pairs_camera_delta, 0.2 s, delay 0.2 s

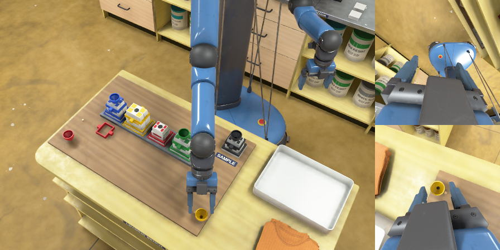R 44 269 1192, -1 93 36, -100 -2 2, 58. L 502 -160 1472, 1 60 80, -100 7 -4, 94. Base. Camera 1188, 0 -60 -80

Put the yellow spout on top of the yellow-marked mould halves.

R: position x=+1 y=+7 z=-2 rotation rx=-0.7 ry=-0.5 rz=-0.4 | L: position x=+0 y=+0 z=+0 | base forward=+0 left=+0 turn_left=+0.0
